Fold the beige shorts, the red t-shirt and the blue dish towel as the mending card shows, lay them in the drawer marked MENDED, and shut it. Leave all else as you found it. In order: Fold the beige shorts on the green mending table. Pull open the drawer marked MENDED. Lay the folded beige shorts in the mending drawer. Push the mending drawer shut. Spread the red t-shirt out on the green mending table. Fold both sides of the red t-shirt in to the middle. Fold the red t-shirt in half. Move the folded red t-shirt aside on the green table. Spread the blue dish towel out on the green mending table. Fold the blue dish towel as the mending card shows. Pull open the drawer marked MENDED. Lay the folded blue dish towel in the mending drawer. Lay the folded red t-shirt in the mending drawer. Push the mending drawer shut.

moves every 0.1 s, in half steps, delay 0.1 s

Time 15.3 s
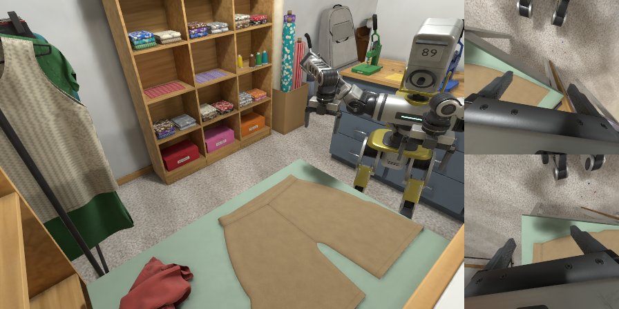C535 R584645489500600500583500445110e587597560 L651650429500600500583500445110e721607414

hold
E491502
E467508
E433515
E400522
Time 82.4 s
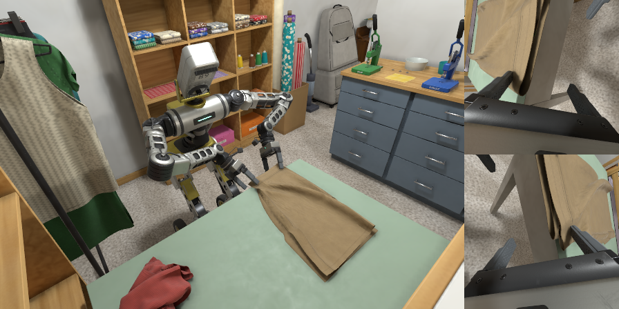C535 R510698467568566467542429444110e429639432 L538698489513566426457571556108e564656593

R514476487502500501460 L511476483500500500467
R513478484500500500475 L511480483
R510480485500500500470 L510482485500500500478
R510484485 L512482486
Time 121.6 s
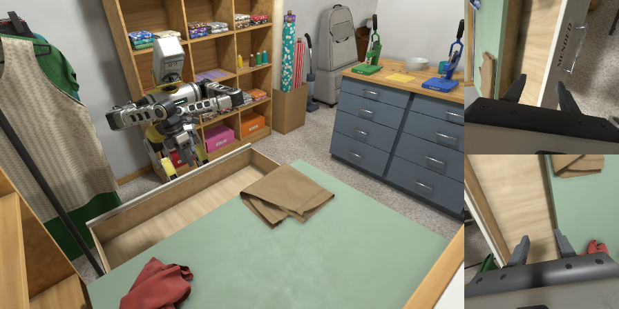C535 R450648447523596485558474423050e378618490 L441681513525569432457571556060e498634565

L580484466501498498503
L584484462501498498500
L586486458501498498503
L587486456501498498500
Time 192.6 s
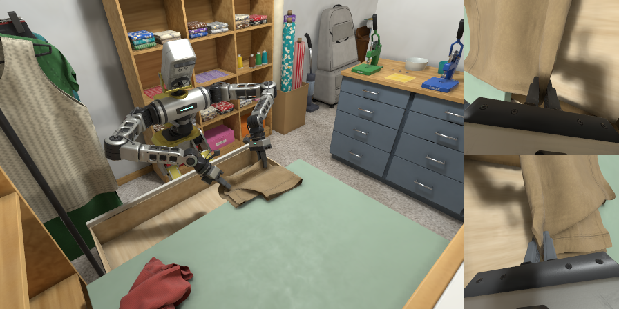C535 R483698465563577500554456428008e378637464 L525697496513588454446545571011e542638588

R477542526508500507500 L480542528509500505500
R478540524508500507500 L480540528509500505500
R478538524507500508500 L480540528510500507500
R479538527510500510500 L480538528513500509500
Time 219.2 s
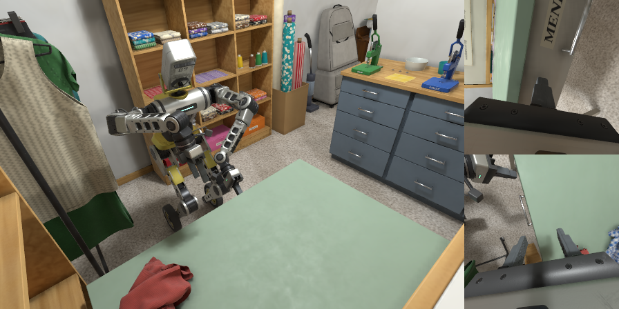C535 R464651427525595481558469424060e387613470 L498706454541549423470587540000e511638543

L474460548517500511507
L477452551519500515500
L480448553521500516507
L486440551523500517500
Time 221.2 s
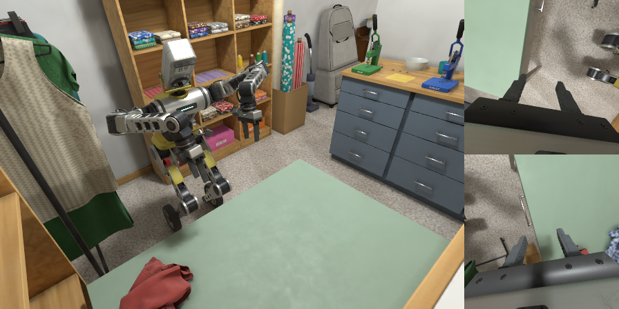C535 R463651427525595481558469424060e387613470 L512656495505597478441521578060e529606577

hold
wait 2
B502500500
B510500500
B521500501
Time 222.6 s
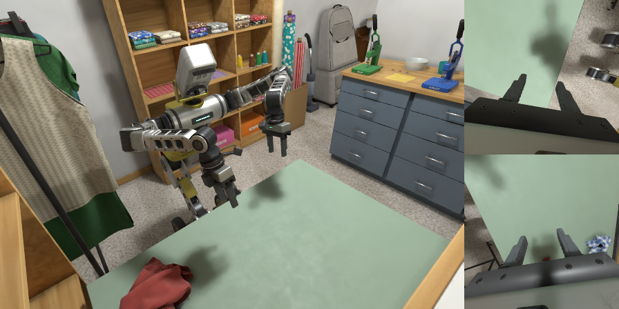C535 R490651393525595481558469425060e411613439 L538656462506597478440521578060e552606546

B566500501
B561500501
B556500502
B549500502
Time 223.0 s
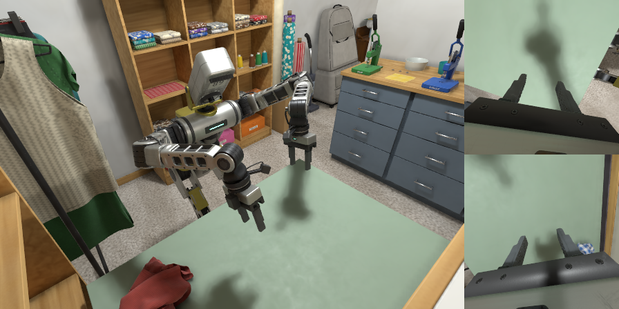C535 R509651369525595481559470425060e432613412 L557656438506597478440521577060e572606520

B540500501
B530500500
L498498503 B520500500
B509500501
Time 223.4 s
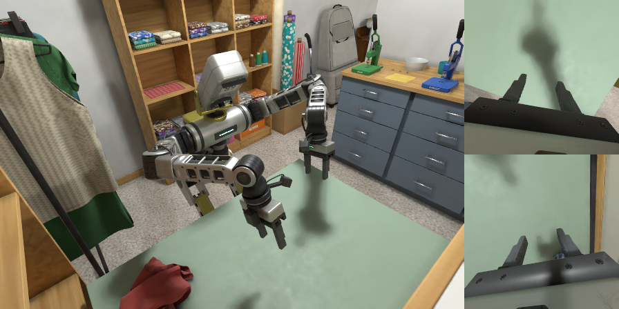C535 R517651359525595481559470425060e440613402 L565656428506597478440521577060e579606510

hold
hold
hold
hold
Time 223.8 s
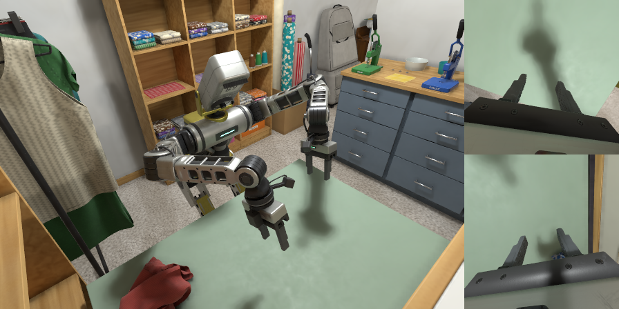C535 R518651358525595481559469425060e441613400 L566656427506597478440521577060e581606509

hold
E499500
E486499
E460495
E433491
E419489
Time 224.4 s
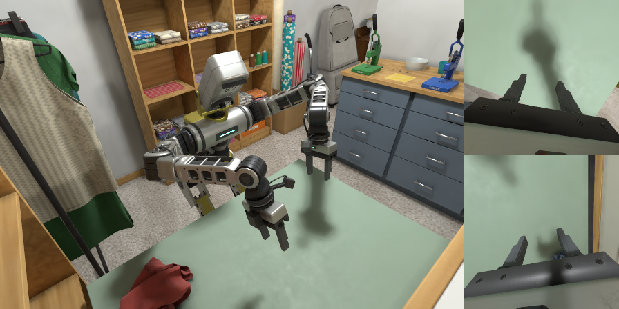C535 R518651358525595481559469425060e441613400 L566656427506597478440521577060e581606509

E428490
E453494
hold
hold
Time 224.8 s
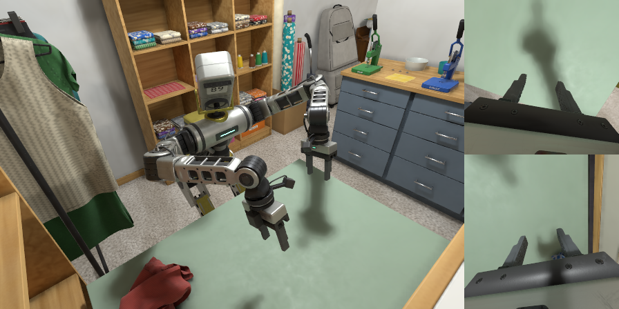C535 R518651358525595481559469425060e441613400 L566656427506597478440521577060e581606509

hold
hold
hold
hold
R460500497503502504497 L495492509496502501500
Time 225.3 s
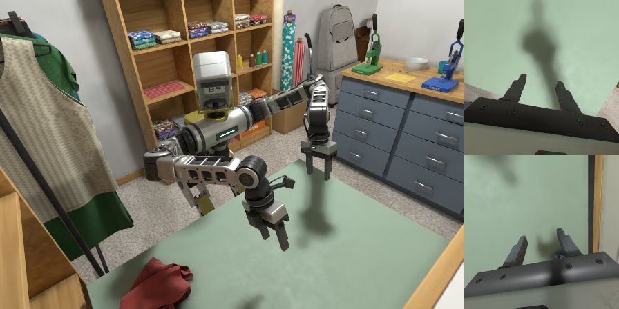C535 R518651358525595481559469425060e441613400 L566656427506597478440521577060e581606509

R420500496507506507500 L488484517494502503500
R404500496509506509497 L483480520491502505500
R408502496509506509496 L485482520491504505500
R414504497509506509500 L487484521491504505500
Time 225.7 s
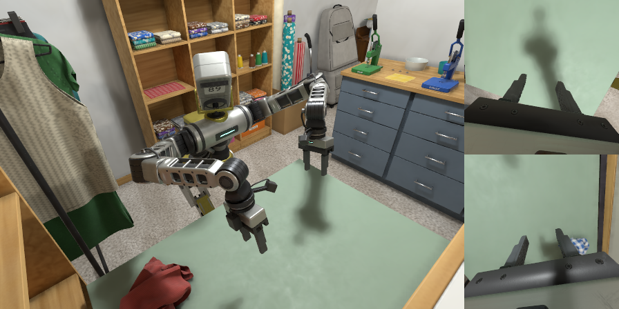C535 R500651357519597485557477421053e428614399 L563652431503596472441524577060e583606515

R414504497509508509500 L485482520491504505500
R418504498509506511500 L485480520493502505500
R421506500509506511496 L487480521493502505500
R425506501509506509500 L485482520491504505500
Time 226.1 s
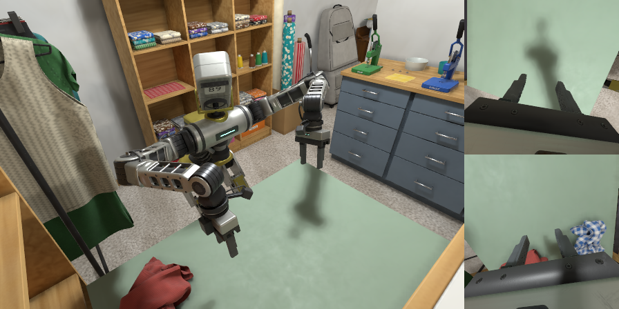C535 R485652357512599490555485418049e420615400 L560649435499595468441526577060e584606520

R427506501509508509500 L485484520491504505500
R431506503509506509500e465502510 L485482520491502505500
R433508504507506511495 L485480520491502505500
R437508504507506511500 L487482521493504505500
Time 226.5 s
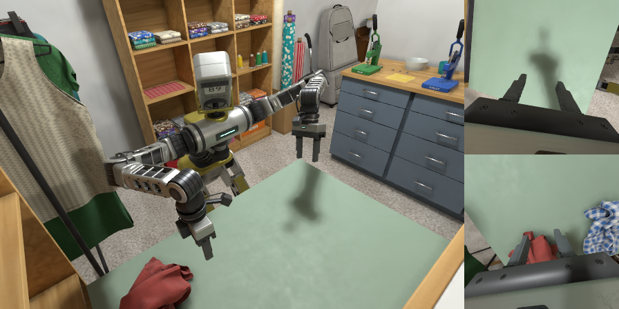C535 R469653357506600496552494415044e412617401 L557645439495592461442529576060e586606526

R439510504509508509500 L487482521493504505500
R443514507509508507500 L485482520491504505500
R444522509509508505495 L485482520491502505500
R449532508509510505500 L485482520491502507500
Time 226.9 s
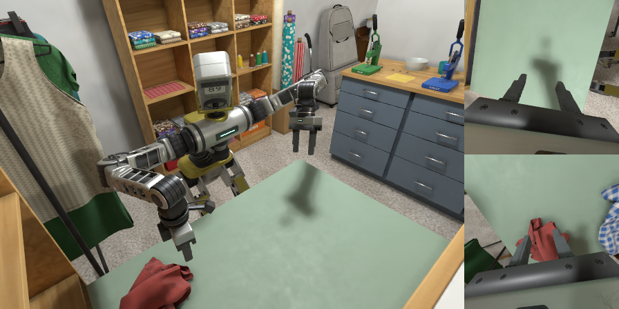C535 R456656359499600502547502412039e405619403 L554641444491589456443532576060e587608532

R451542508507510505497 L486482518491504505500
R454546510507510505500 L488482519493504505500
R460544511508508503500 L488482519493502505500
R477528507506504503500 L492490513
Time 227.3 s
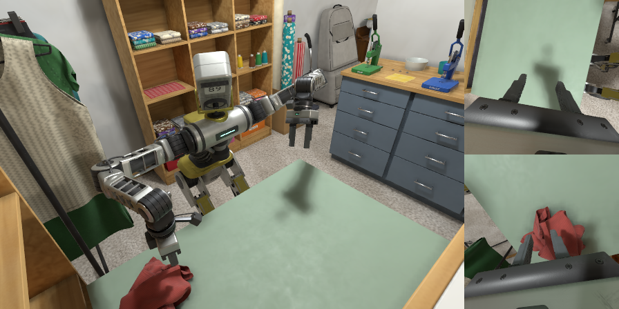C535 R446665360497600508540509409036e398624405 L551637448486586451443534575060e588609537

R492510503 Le497496510
L500500500500502500500
R500500498
hold
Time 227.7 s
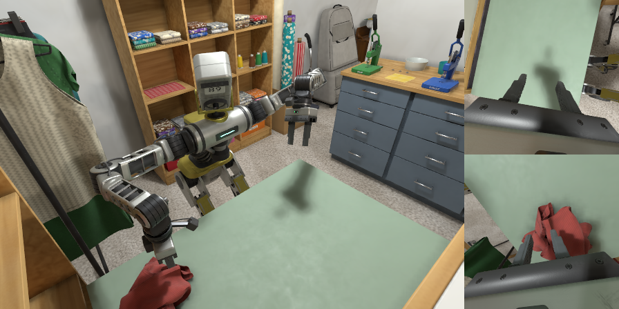C535 R444667361496599510539511409036e396626406 L551636449485585450444534575060e588609540

R500504500
R500518502
R499534504
R497542506
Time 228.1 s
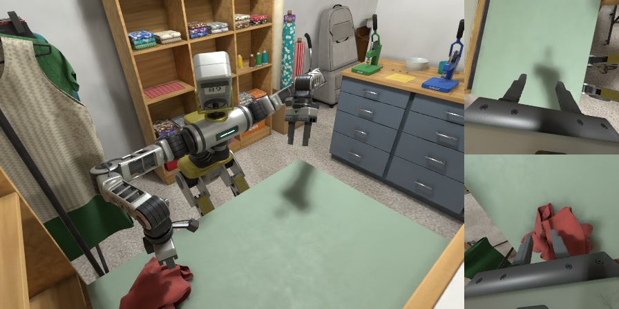C535 R444671361496599510539511409036e395627406 L551636449485585450444534575060e588609540

R497540506500502500497
R498532504e491502505
R499526504500500500500e494502503
R499520504e496504501 L500500500
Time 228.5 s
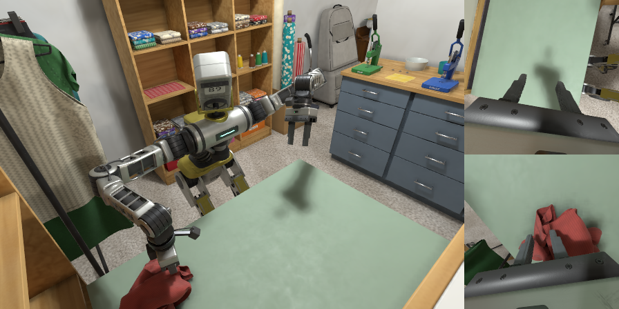C535 R444678362496599510539510408033e393629406 L551636449485585450444534575060e588609540

R500516502500500500483
R500508500
R500504500
hold
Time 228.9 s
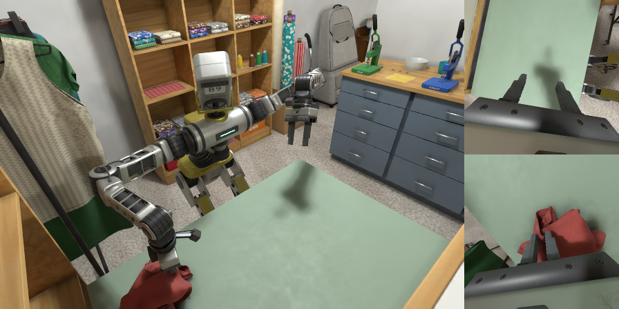C535 R444680363496599510539510408016e393630406 L551636449485585450444534575060e588609540

hold
R500500500500500500492
R500500500500500500492
R500502500500500500495
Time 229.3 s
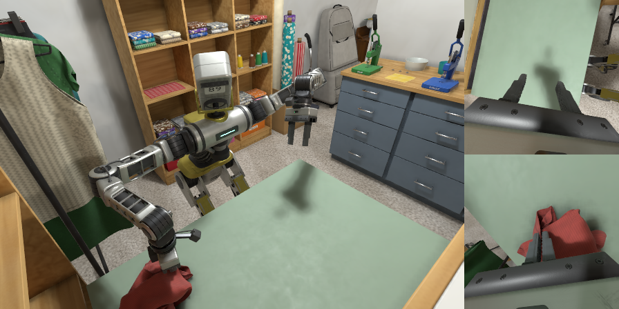C535 R444680363496599510539510408005e393630406 L551636449485585450444534575060e588609540

hold
hold
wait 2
R500480500499502494500
R502458500498504486500
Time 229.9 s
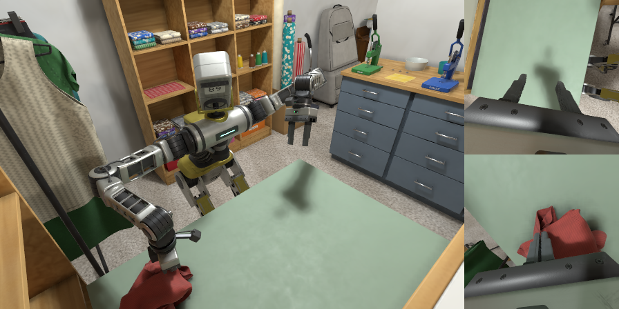C535 R444680363496599510539510408002e393630407 L551636449485585450444534575060e588609540

R504448501498506484500
R506448501498506484500
R508446499498506484500
R508444501498506484500
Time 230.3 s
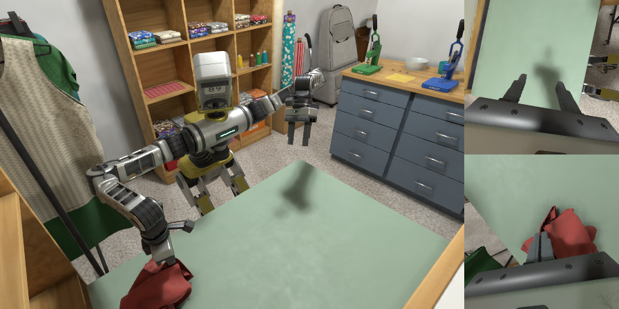C535 R445670363509599508536504407002e390629409 L551636449485585450444534575060e588609540

R510444501498508486500
R510442501496508485500
R512440502496506485500
R512438504498506484500
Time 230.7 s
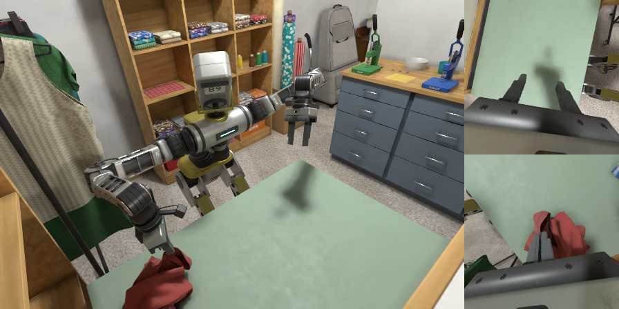C535 R446659363519598505532499405002e389628409 L551636449485585450444534575060e588609540

R516436504501508480500
R518432504501510478500
R522428505503508478500e503480504
R525424507503508476500e506474503
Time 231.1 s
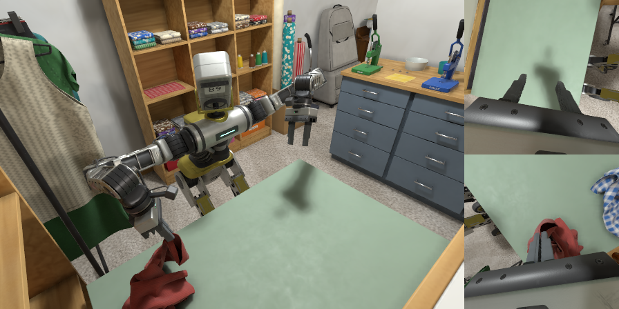C535 R449645364532595503526494403002e389626410 L551636449485585450444534575060e588609540

R531422510503510476500
R533420510503510476500
R537418511503510476500
R539416513501510476500
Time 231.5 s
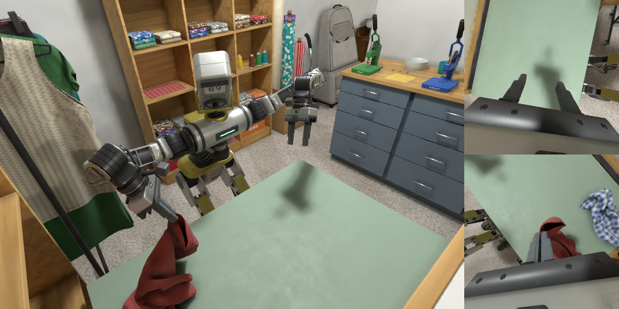C535 R456628366548587503518493402002e391621410 L551636449485585450444534575060e588609540

R540418517501510476500
R540418517503510476500
R540420517503510476500
R540424517503508476500e514474504
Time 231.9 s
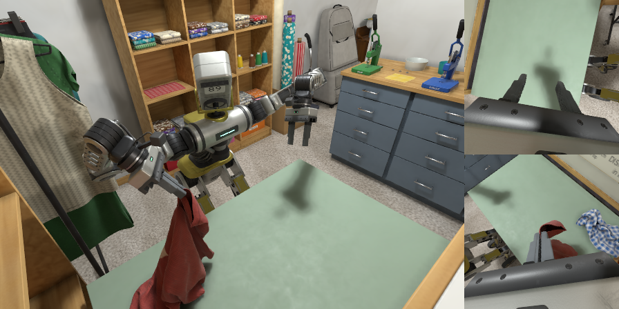C535 R464611369563578500509492401002e395616410 L551636449485585450444534575060e588609540

R540428517503508476500e509476507
R538430517501510476500
R538434519501508478500
R538438521502506482500
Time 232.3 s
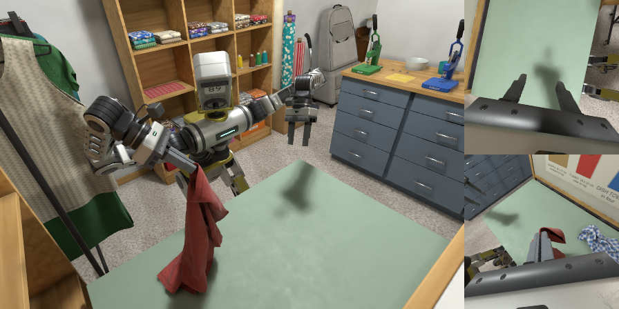C535 R473593373577564496501493400002e398610411 L551636449485585450444534575060e588609540

R538440519502506484500
R538440521500506482500
R538440521500504482500
R539442523502504482500
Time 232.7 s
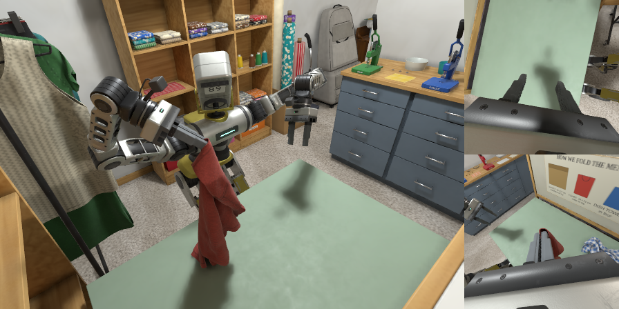C535 R482580378584554494496495400002e402606411 L551636449485585450444534575060e588609540

R541444523502506482500
R539446523500506482500
R539448523500504482500
R541450525502504484500e515478510
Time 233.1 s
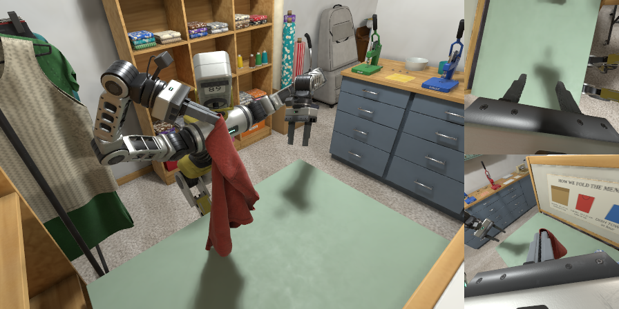C535 R490568382590543491492496400002e405602412 L551636449485585450444534575060e588609540

R541450525502506484500e513478512
R541450527500506482500e513480510
R543454528500504482500
R541460527500504484500
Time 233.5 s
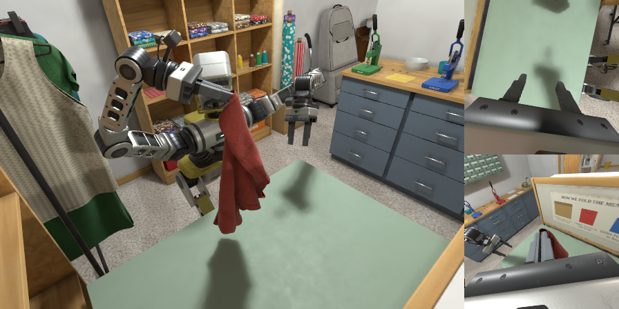C535 R498559387594533489488499401002e408598413 L551636449485585450444534575060e588609540

R526474517501504490500
hold
R498500498500500498500
hold
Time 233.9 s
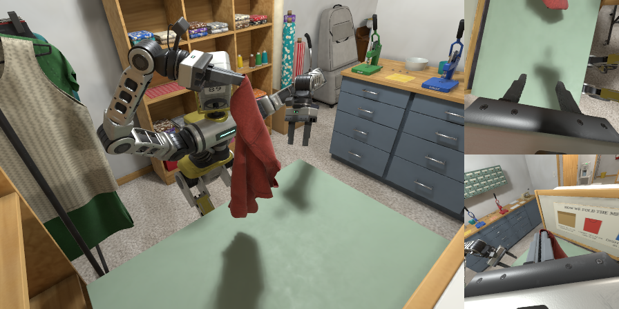C535 R504553391596526487486500401002e410596414 L551636449485585450444534575060e588609540

R500500500
hold
E507489
E522464
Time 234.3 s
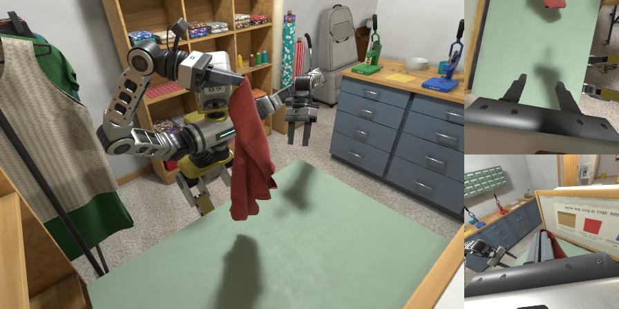C535 R503553391596526487486500401002e410596414 L551636449485585450444534575060e588609540

E541432
E556407
E560400
E551415
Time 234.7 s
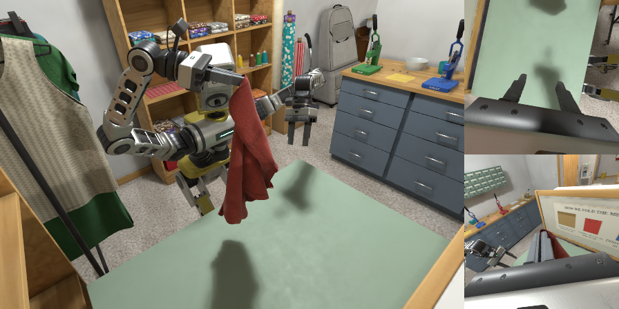C535 R503553391596526487486500401002e410596414 L551636449485585450444534575060e588609540

E532446
hold
hold
hold
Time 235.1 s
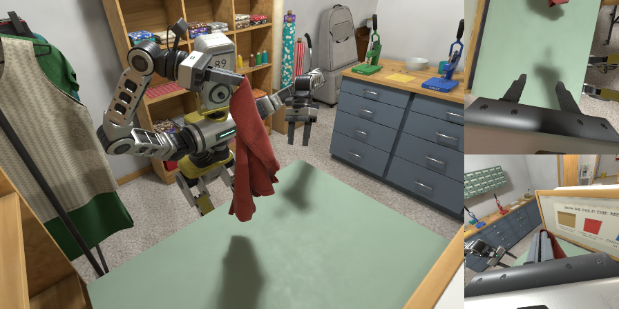C535 R503553391596526487486500401002e410596414 L551636449485585450444534575060e588609540

hold
hold
hold
hold
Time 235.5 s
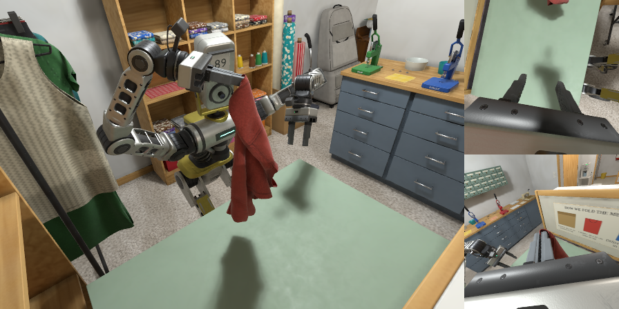C535 R503553391596526487486500401002e410596414 L551636449485585450444534575060e588609540

hold
hold
hold
hold
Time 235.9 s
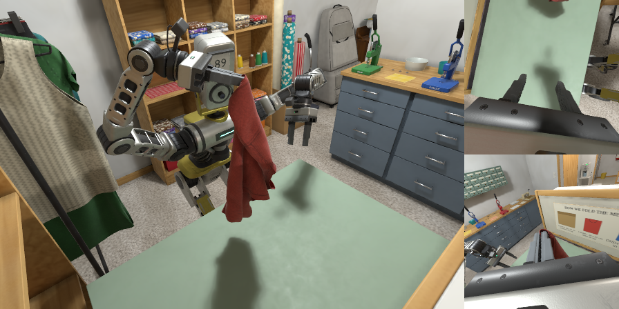C535 R503553391596526487486500401002e410596414 L551636449485585450444534575060e588609540

hold
hold
hold
hold
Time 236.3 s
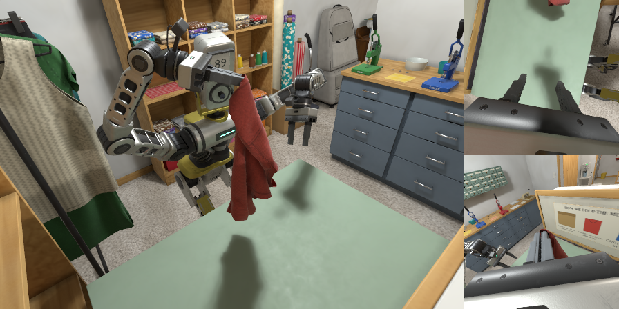C535 R503553391596526487486500401002e410596414 L551636449485585450444534575060e588609540

hold
hold
hold
hold
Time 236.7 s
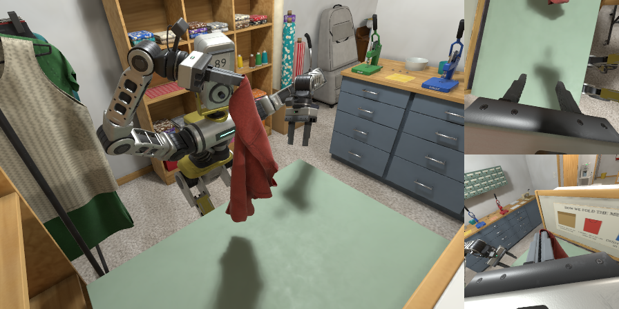C535 R503553391596526487486500401002e410596414 L551636449485585450444534575060e588609540

hold
hold
hold
hold
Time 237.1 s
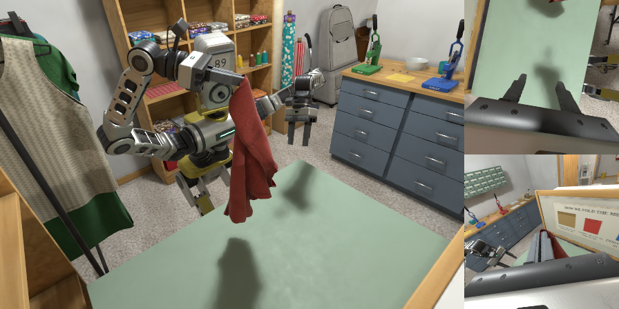C535 R503553391596526487486500401002e410596414 L551636449485585450444534575060e588609540

hold
hold
hold
hold
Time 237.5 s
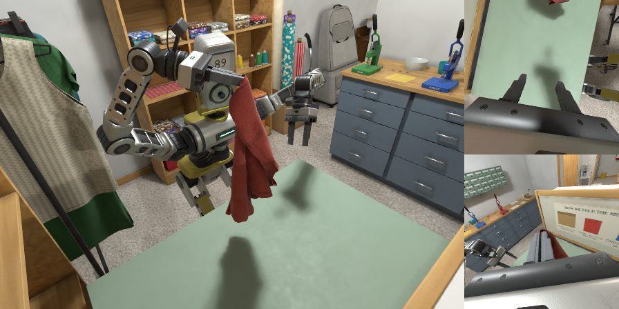C535 R503553391596526487486500401002e410596414 L551636449485585450444534575060e588609540

hold
hold
R500494500e499494502 L500494500e500494500
R500482500e499480502 L500482500e500482500
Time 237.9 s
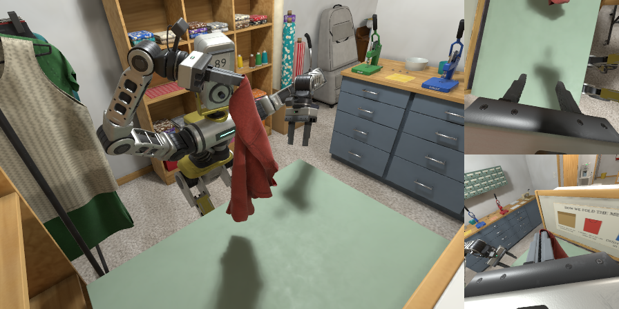C535 R503553391596526487486500401002e410596414 L551636449485585450444534575060e588609540

R499466502e500466500 L500466500e500468500
R499454502e504456500 L500454500e500458500
R500446500e508452502 L500448500e498454499
R500452500e504454502 L500452500e498456499
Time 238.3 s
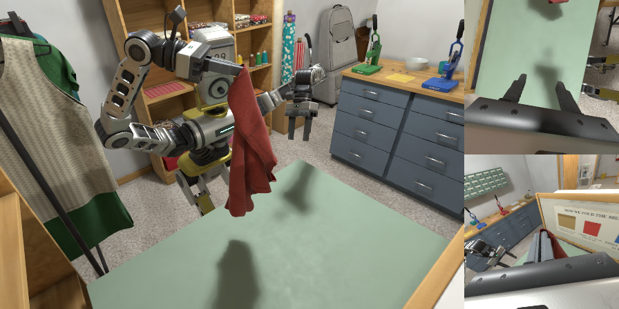C535 R503545391596526487486500401002e411587415 L551628449485585450444534575060e588600539

R500460500e500458500 L500458500e500460500
R500460500e498460499 L500460500e500460500
R500460500e498458499 L500460500e500460500
R500460500e498458499 L500462500e502458501
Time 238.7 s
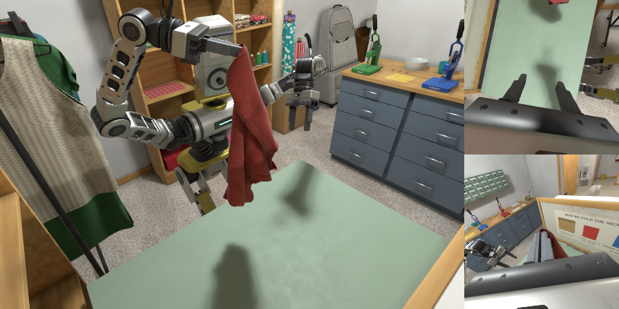C535 R503537391596526487486500401002e411580415 L551619449485585450444534575060e588594539

R500462500e496460498 L500462500e501458503
R500468500e493464497 L500470500e501462503
R500484500e493478497 L500484500e501476503
L500496500e501492503
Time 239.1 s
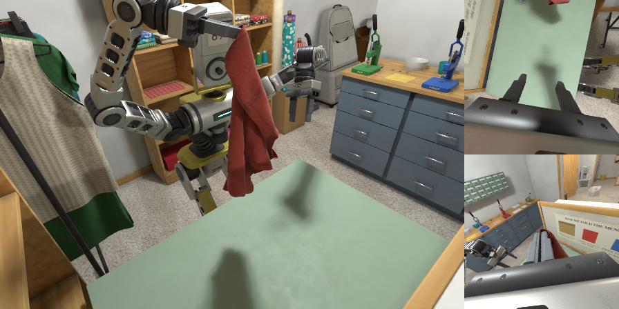C535 R503528391596526487486500401002e409571414 L551611449485585450444534575060e588584540

Le500502500
hold
hold
hold
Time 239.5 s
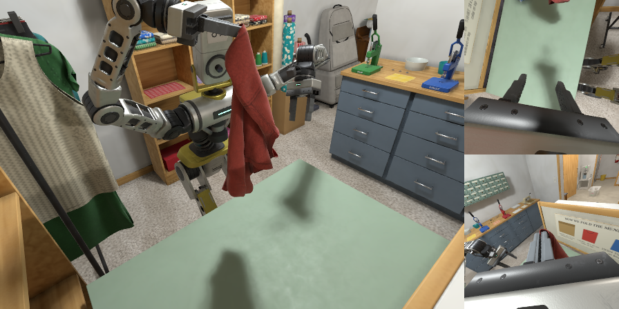C535 R504529391596526487486500401002e409571414 L551611449485585450444534575060e588584540

R499502502511506501500
R500506504521512503500
R501510507525516503500
R501510507525516503500
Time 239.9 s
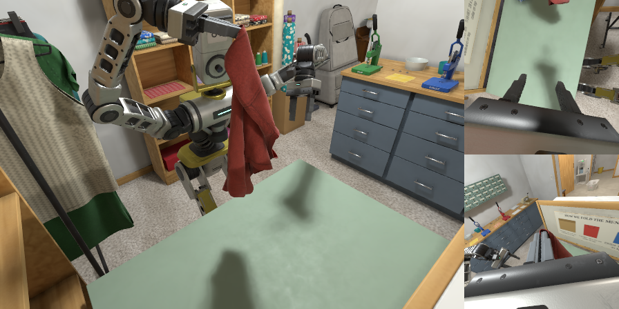C535 R504530392594529483479512403002e409570415 L551611449485585450444534575060e588584540

R499510506525516503500
R499510506524516505500
R501508507524516505500
R501508507525516503500
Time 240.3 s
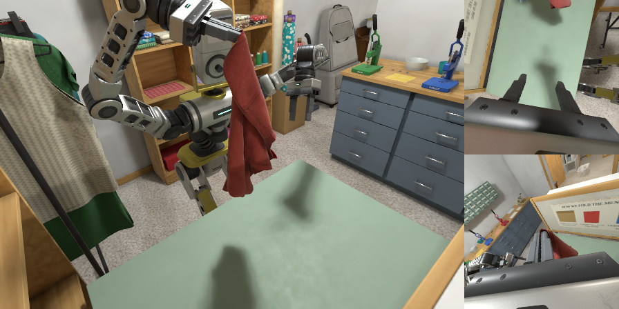C535 R504532393591534479469526409002e408569417 L551611449485585450444534575060e588584540

R499508506525516503500
R500510504525514503500
R501508507525514503500e508494502
R501510507525516503500
